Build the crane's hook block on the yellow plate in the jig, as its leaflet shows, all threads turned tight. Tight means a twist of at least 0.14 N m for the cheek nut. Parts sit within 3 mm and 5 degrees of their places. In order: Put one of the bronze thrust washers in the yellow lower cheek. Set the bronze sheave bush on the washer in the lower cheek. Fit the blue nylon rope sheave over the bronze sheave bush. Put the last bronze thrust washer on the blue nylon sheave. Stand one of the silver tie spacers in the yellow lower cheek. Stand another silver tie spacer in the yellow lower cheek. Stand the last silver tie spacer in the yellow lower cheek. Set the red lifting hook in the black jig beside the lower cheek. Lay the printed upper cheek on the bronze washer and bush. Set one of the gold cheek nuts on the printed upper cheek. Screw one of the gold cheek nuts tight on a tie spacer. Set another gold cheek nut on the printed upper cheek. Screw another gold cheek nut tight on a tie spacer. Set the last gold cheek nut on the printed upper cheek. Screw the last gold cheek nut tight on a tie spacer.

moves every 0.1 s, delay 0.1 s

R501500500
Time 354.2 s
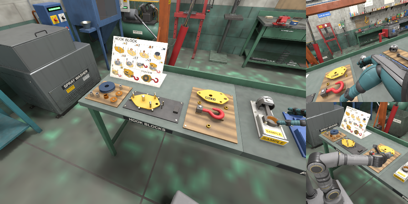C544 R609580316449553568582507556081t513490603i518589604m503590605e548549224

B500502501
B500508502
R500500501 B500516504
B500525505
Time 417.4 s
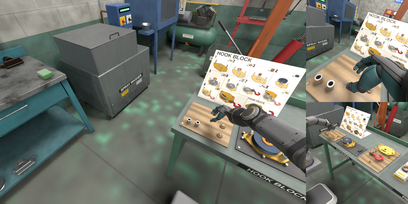C544 R568621351458588520543500590036t513515605i520563605m505564605e567551245

R443508518500486500500
R452516515500487500500
R468522511500489501500
R482523507500492501500
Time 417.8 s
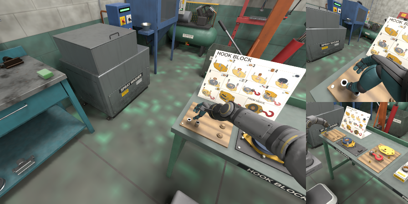C544 R551625356455588514529500596036t513515605i520563605m505564605e569553252

R493516503500495501500
hold
R500503499
R501501499
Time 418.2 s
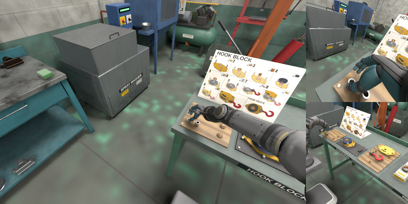C544 R549629357454588512525500597036t513515605i520563605m505564605e572555254

hold
hold
R501499500
hold
R502498500
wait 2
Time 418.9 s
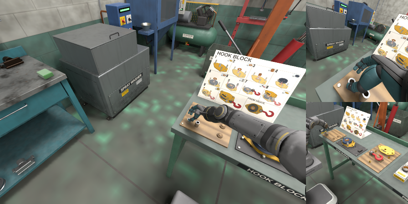C544 R550629356454588512525500597036t513515605i520563605m505564605e572555254

hold
R500505498
R500510497
R500514496
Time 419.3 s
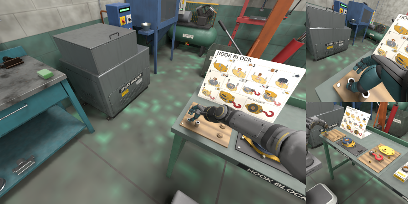C544 R550630356454588512525500597036t513515605i520563605m505564605e573555254

R501514497
R501513498
R501511499
R500508500
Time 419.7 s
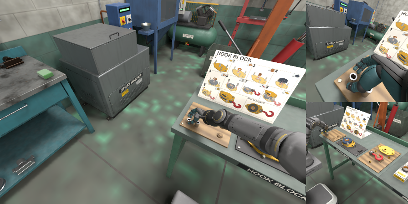C544 R550635355454588512525500597036t513515605i520563605m505564605e574556256

R500504500
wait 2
Rt500504500i500498500m500497500
R501499500t500506500i500496500m500495500
Rt500506500
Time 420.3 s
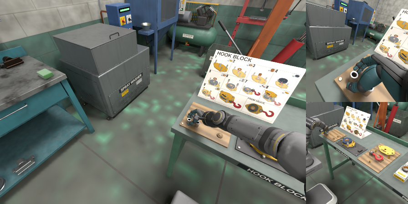C544 R549636355454588512525500597033t513517605i520562605m505562605e575557256

Rt500506500i500496500m501495500
Rt500505500i500496500m501495500
Rt500505500i500496500m500495500
Rt500505500i500496500m500495500
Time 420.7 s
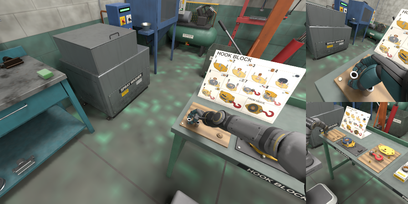C544 R550636355454588512525500597020t513524605i520557605m506556605e575557256

Rt500505500i500496500m500495500
Rt500500499i500496500m500500499
Rt500505499i500499500m500498499
Rt501510497i500499499m500496498
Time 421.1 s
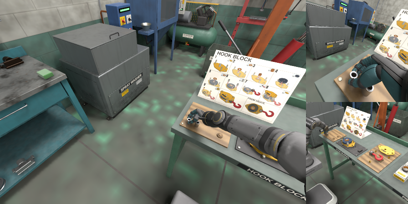C544 R550636355454588512525500597017t513524605i520554605m506554605e575557256

Rt501514496i499497499m499494498
Ri499495498
hold
Rt501511497
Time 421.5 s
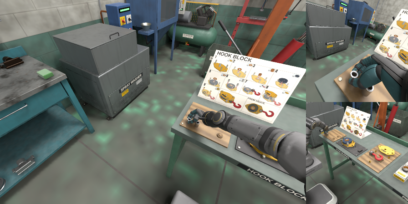C544 R550636355454588512525500597015t513527604i520555605m505554605e575557256

hold
hold
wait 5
R501498500
R501488500
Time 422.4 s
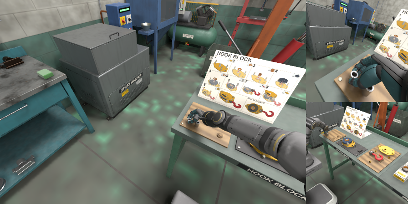C544 R550636355454588512525500597015t513527605i520555605m505554605e575557256

R502476499500501500500
R508460497500502500500
R517451494500504500500t500511497
R532454488500505500500
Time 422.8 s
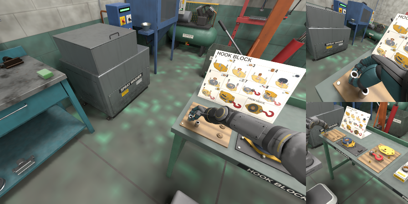C544 R552625355454588513527500596014t513527605i520555605m505553605e571554251

R546464483500505500500e494491473
R557478480500506500500e503495476
R563487478500506500500
R565493477500506500500
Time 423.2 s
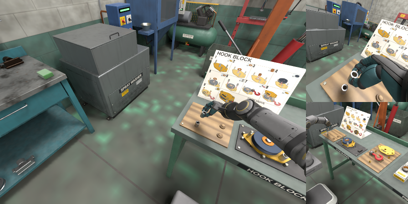C544 R568616349456588516534500594014t513527605i520555605m505553605e570551243

R566495477500506500500
R566495477500506500500
R566495477500506500500
R566495476500506500500
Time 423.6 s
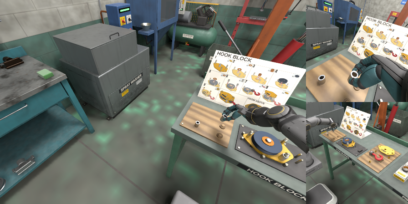C544 R589614342457588519540500592014t513527605i520555605m505553605e574552238

R565496476500506500500
R563500478500506500500
R557505480500506500500
R541512486500505500500
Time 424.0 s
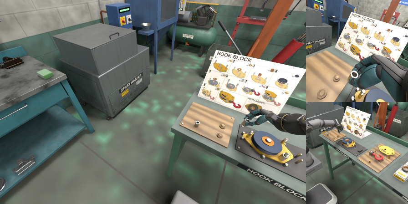C544 R610614335458588522546500589014t512527605i520555605m505553605e581555235

R525517491500504500500
R510515496
hold
R501503500
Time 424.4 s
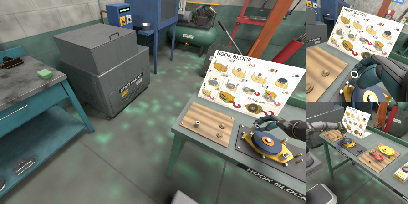C544 R616619332458588523549500587014t512527605i520555605m505553605e584557234

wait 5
R500500500
hold
hold
R499501500499501496500
R499503499498501493500
